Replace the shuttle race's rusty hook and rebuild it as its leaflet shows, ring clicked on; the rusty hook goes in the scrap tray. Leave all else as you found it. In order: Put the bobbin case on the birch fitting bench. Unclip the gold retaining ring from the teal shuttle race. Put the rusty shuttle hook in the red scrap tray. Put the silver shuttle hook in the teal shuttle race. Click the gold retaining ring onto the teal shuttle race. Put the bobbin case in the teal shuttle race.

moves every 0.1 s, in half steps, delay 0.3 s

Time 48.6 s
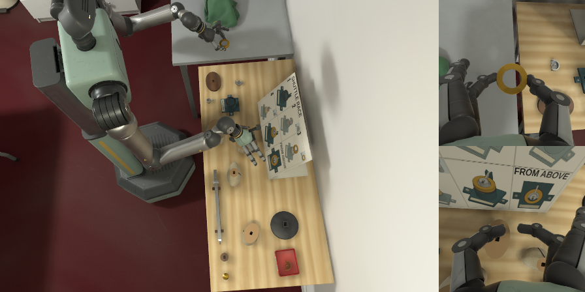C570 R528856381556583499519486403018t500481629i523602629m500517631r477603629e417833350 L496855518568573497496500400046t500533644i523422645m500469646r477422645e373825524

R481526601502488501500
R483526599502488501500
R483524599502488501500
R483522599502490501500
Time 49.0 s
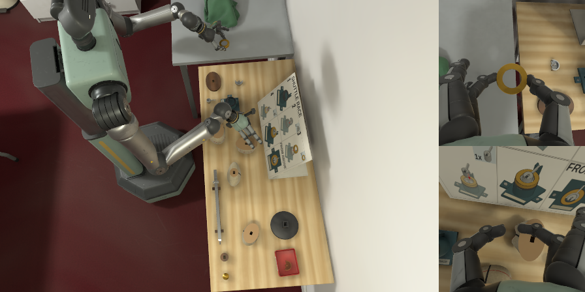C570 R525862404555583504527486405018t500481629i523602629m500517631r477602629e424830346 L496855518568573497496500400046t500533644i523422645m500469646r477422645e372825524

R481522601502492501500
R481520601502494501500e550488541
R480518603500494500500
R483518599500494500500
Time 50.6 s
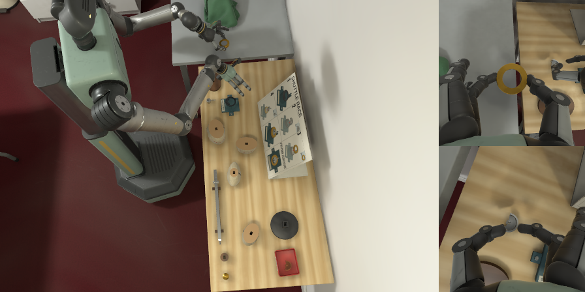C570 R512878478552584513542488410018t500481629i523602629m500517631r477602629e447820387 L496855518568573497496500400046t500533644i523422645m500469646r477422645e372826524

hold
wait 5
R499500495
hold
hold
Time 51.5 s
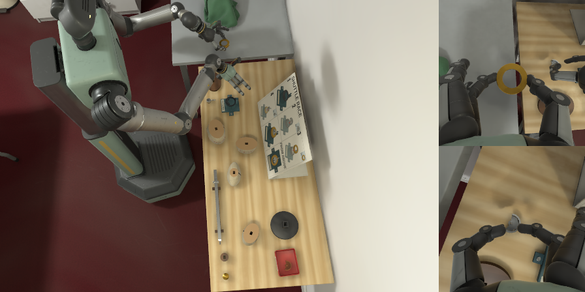C570 R513878478552584513542488410018t500481629i523602629m500517631r477602629e447820387 L496855518568573497496500400046t500533644i523422645m500469646r477422645e372826524

hold
R504506498
R507514497
R507520497
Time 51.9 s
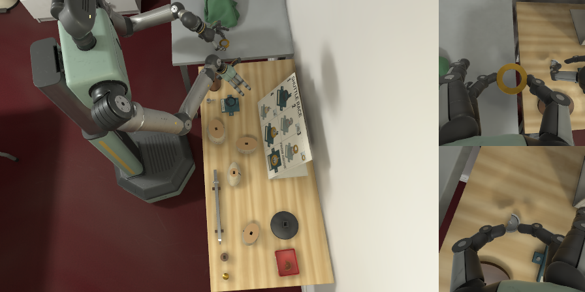C570 R513878478552584513542488410018t500481629i523602629m500517631r477602629e447820387 L496855518568573497496500400046t500533644i523422645m500469646r477422645e372826524

R504524498
R501518498
R501510498
R498504499
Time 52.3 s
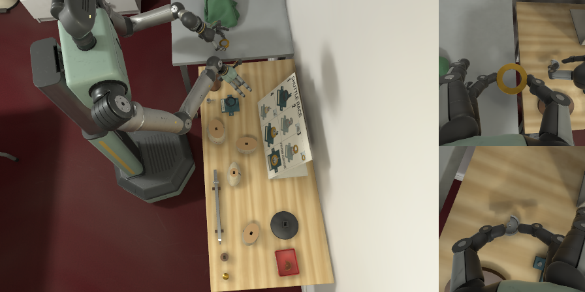C570 R514883477552584513542488410018t500481629i523602629m500517631r477602629e447820388 L496855518568573497496500400046t500533644i523422645m500469646r477422645e372826524

R498502499
hold
R499498497
hold
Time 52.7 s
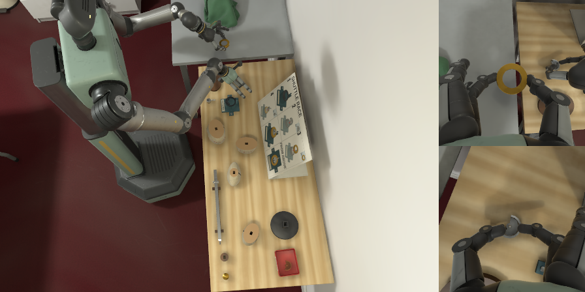C570 R514885478552584513542488410018t500481629i523602629m500517631r477602629e446820389 L496855518568573497496500400046t500533644i523422645m500469646r477422645e372826524

hold
Rt500503500m500498500
Rt500506500m500495500
hold
Rm500495500
Rt500503500m500495500
Rt500503500m500495500
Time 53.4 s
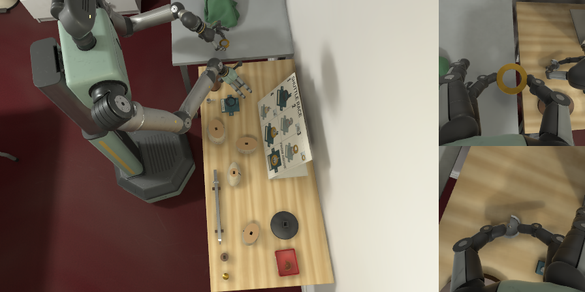C570 R514885478552584513542488410012t500484629i523602629m500514631r477602629e446820389 L496855518568573497496500400046t500533644i523422645m500469646r477422645e372826524

Rt500504500m500495500
Rt500504500m500495500
Rt500504500
R499498497500496500500t500500499m500498499
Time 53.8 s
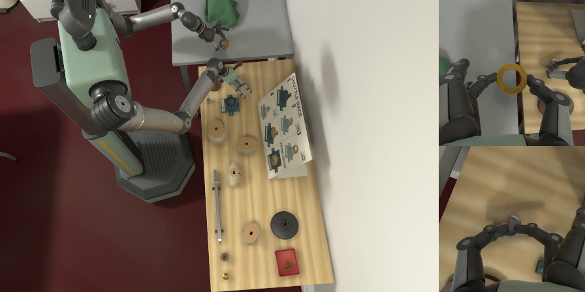C570 R514885478552584513542488410003t500488629i523602629m500509631r477602629e446820389 L496855518568573497496500400046t500533644i523422645m500469646r477422645e372826524

R499498497500490500500t500502497i500497503m500495496r500498501
R498498496500484500500t500503497i500494505m500493495r500495504
R498496496500478500500t500505497m500492495r500494505
R498494496501470498500t500506497i500494505m500492495r500494505
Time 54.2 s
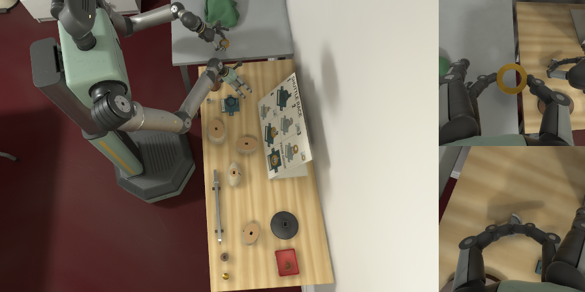C570 R514885478552584514544488411000t500489630i523603629m500506631r477602630e446821388 L496855518568573497496500400046t500533644i523422645m500469646r477422645e372826524

R500496496500466500500i500494505m500491495r500494505e507500474
R499496497500464500500t500507496i500493505m500490494r500493505
R502496497500464500500i500493505r500493505
R499498497502464501500r500494504
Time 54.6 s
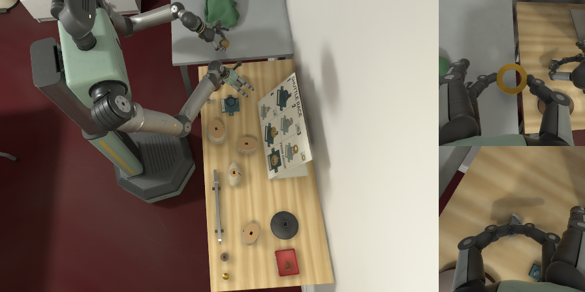C570 R514884478549584524560488421000t500489629i523596635m500506631r477596635e447822383 L496855518568573497496500400046t500533644i523422645m500469646r477422645e372826524

R501498498502464501500i500495503r500495503
R501498498500464500500
R501496498500464500500r500497502
R500498496500464500500i500497501r500497502e527480498
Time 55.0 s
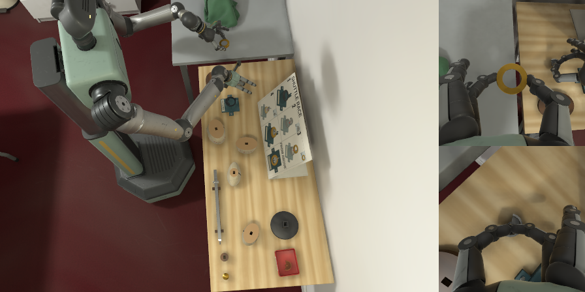C570 R514884478540584536579488440000t500489629i523589640m500506631r477588640e448821379 L496855518568573497496500400046t500533644i523422645m500469646r477422645e372826524

R500498496499462502500
R500500496499464502500i500497502r500499500
R498500499502464501500i500495502r500501499
R499498497502468501500i500496502r500500499
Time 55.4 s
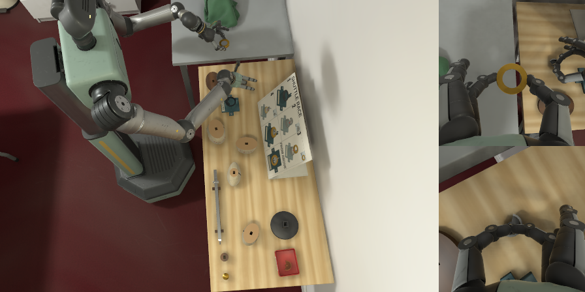C570 R514884478529584545593487465000t500489629i523584642m500506631r477585643e453818378 L496855518568573497496500400046t500533644i523422645m500469646r477422645e372825524

R502498497500474500500i500498501r500498501
R499498497500482500500i500498501r500496502
R499498497500488500500r500495502
hold
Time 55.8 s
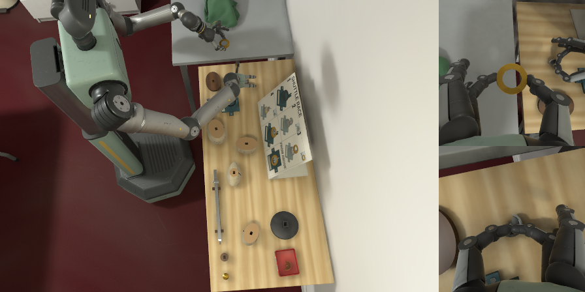C570 R514885478516584552599488489000t500489629i523580644m500506631r477584643e458813380 L496855518568573497496500400046t500533644i523422645m500469646r477422645e372825524

hold
hold
Rt500503498m500494497
Rt500500499m500499500
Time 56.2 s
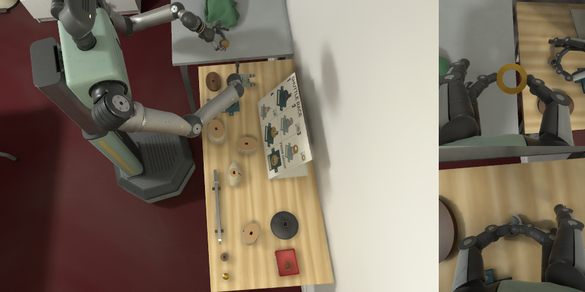C570 R514885478512584553599488496000t500490629i523578645m500506631r477578645e459812381 L496855518568573497496500400046t500533644i523422645m500469646r477422645e372825524

R498498499t500499500m500501500
Rt500499500
Rt500498500m500502500
Rt500496500i500511494m500506500r500511494
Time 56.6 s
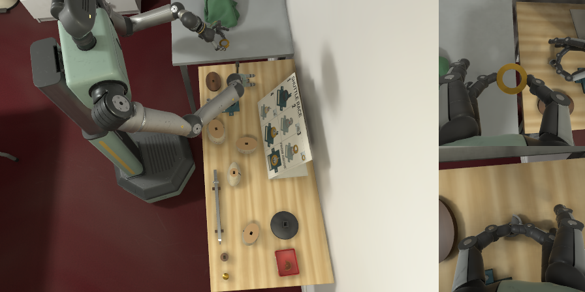C570 R514885478512584553599488496000t500489629i523578645m500506631r477578645e459812381 L496855518568573497496500400046t500533644i523422645m500469646r477422645e372825524

Rt500494500i500514492m500508500r500514492
Rt500496500i500514492r500514492
Ri500513491r500512492
Ri500511491m500501500r500509493
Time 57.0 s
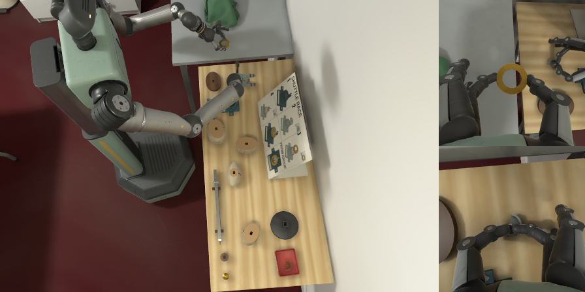C570 R514885478512584553599488496007t500486629i523586641m500511631r477586641e459812381 L496855518568573497496500400046t500533644i523422645m500469646r477422645e372825524

R499494497i500509493r500508494
R499488497r500506496
R498484499500504500500
R497486498500510500500r500501499
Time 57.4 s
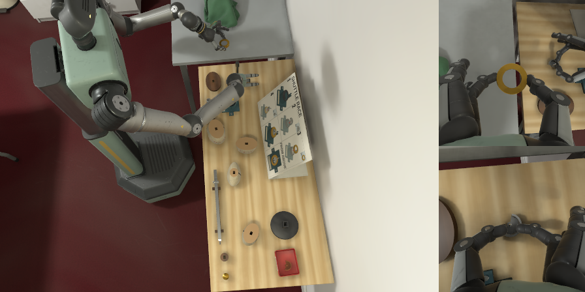C570 R514884478512584553599488496013t500484629i523600631m500514631r477598632e459812381 L496855518568573497496500400046t500533644i523422645m500469646r477422645e372825524

R497488498500516500500
R497488498500516500500r500502498
R497488498500514500500
R498490499500510500500
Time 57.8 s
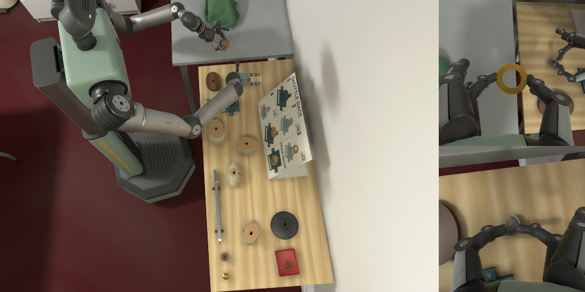C570 R514882478516584552599488489013t500483629i523602629m500514631r477600632e458814379 L496855518568573497496500400046t500533644i523422645m500469646r477422645e372825524

hold
hold
hold
R498498496500504500500t500498500m500503500
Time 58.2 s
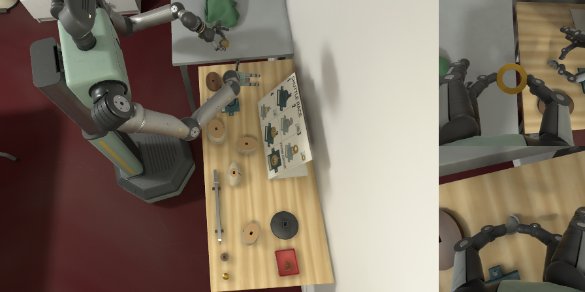C570 R514880478520584550598488482013t500483629i523602629m500514631r477601631e456815379 L496855518568573497496500400046t500533644i523422645m500469646r477422645e372825524

R497496498500510500500
R497496498501516498500
R497496498501520498500
R495498497500528500500
R494494499500532500500
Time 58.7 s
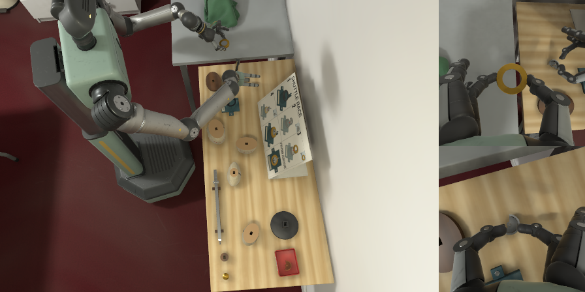C570 R514880478523584549596488475017t500482629i523602629m500517631r477601631e455816378 L496855518568573497496500400046t500533644i523422645m500469646r477422645e372825524

R494494499500534500500e487510499
R495496497501536498500
R496496495501536498500
R495496497500534500500
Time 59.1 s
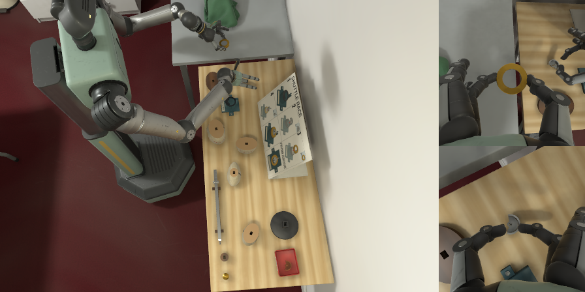C570 R514879478533584542588488454018t500482629i523602629m500517631r477601631e451820378 L496855518568573497496500400046t500533644i523422645m500469646r477422645e372825524

R497496498500534500500
R496496500501534498500
R496496500501534498500
R497494498500534500500
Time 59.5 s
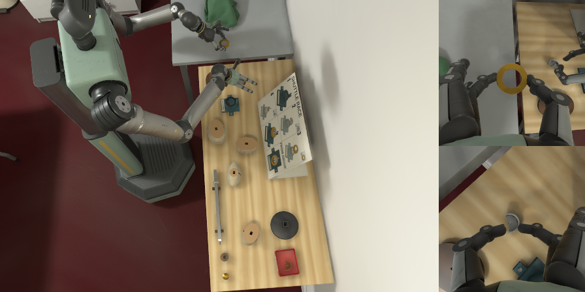C570 R513879477543584532573488432018t500482629i523602629m500517631r477601631e448821379 L496855518568573497496500400046t500533644i523422645m500469646r477422645e372825524

R497496498500532500500
R497496498500526500500
R497496498498518499500
R498496496499514497500
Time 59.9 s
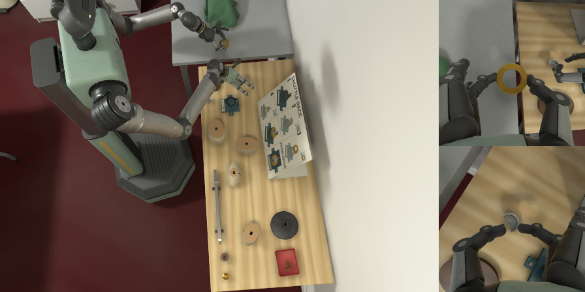C570 R513878477550584520553488416018t500482629i523602629m500517631r477601631e447821383 L496855518568573497496500400046t500533644i523422645m500469646r477422645e372825524

R499498497501508498500
R498498499500504500500
hold
R498496499500502500500
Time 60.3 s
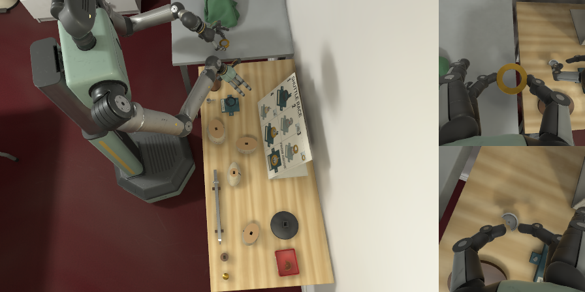C570 R513878477552584514544488411018t500482629i523602629m500517631r477601631e447820385 L496855518568573497496500400046t500533644i523422645m500469646r477422645e372825524

R499498497
hold
hold
hold
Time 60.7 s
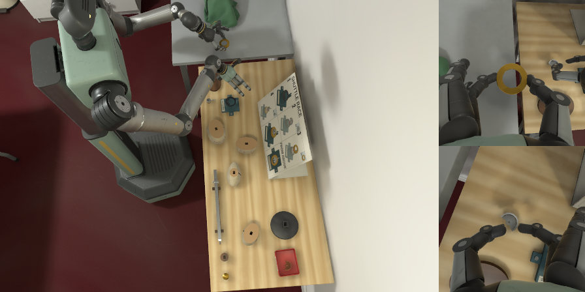C570 R513878477552584513542488410018t500482629i523602629m500517631r477601631e448820386 L496855518568573497496500400046t500533644i523422645m500469646r477422645e372825524

hold
R502506501
R505514503
R507520504
R505524503
R501520498e505494508
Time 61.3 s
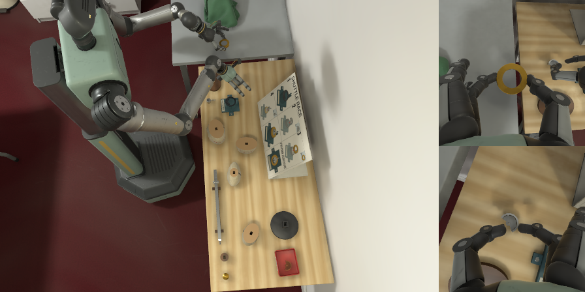C570 R513880477552584513542488410018t500482629i523602629m500517631r477601631e448820387 L496855518568573497496500400046t500533644i523422645m500469646r477422645e372825524

R499510497
R499504497
R497502498
hold
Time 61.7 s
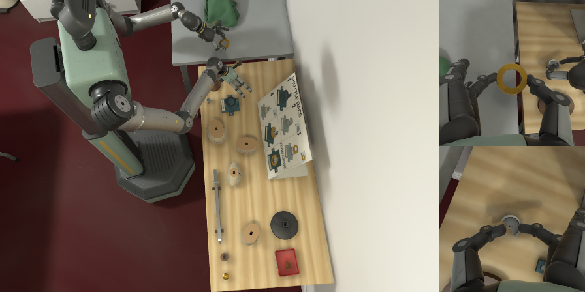C570 R514884478552584513542487410018t500482629i523602629m500517631r477601631e448819388 L496855518568573497496500400046t500533644i523422645m500469646r477422645e372825524

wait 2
Rt500505500m500496500r500502498
Rt500506500m500494500
hold
Rt500504500m500494500
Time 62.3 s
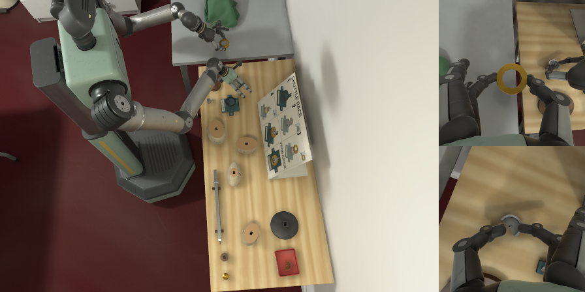C570 R514885478552584513542488410018t500482629i523602629m500517631r477601631e448819388 L496855518568573497496500400046t500533644i523422645m500469646r477422645e372825524

Rt500503500m500494500
Rt500503500m500494500
Rt500504499m500494499
Rt500504499
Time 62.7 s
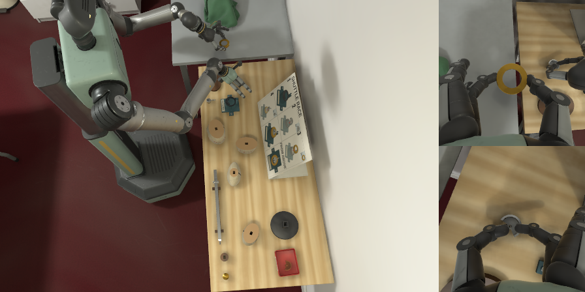C570 R514885478552584513542488410006t500487630i523602629m500511631r477600631e448819388 L496855518568573497496500400046t500533644i523422645m500469646r477422645e372825524

R499498497500498500500t500500499m500498499
R499498497500494500500t500502498i500499501m500495497r500501499
R499498497500490500500t500503497i500495504m500493495r500497502
R499496497500482500500t500505497i500493506m500492495r500495504
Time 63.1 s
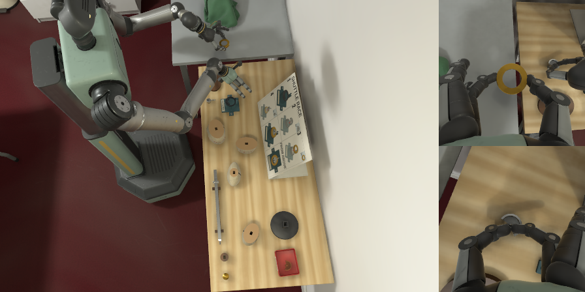C570 R514885478552584513543488410000t500490630i523602629m500506631r477600631e448819388 L496855518568573497496500400046t500533644i523422645m500469646r477422645e372825524

R499496497500474500500i500493505m500491495r500495504
R499496497502470501500t500506496i500494505r500497503
R499496497502468501500t500507496i500493505m500490494r500497502
R500496496500466500500i500493504
